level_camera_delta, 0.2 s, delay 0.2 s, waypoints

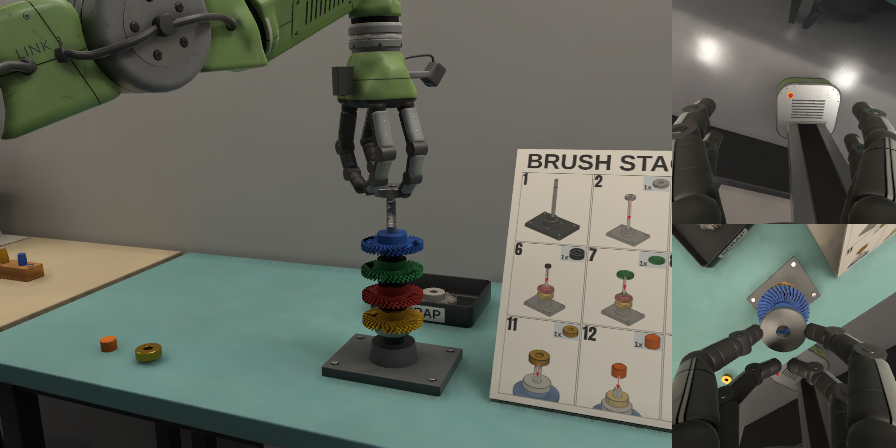R 45 123 727, 0 100 0, 48 0 -88, 38, tips 18 -27 147, 18 27 146, -18 10 142, -18 -11 142. L -663 194 652, 0 100 0, 99 0 -11, 126, tips 18 74 147, 18 -74 147, -18 -74 147, -18 74 147. Base. Camera 360, -1 23 97, 100 4 0

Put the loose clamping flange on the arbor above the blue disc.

R500508500500501500486t500513497i500482495m500500500r500501500 L499500500500500500500 B500500500
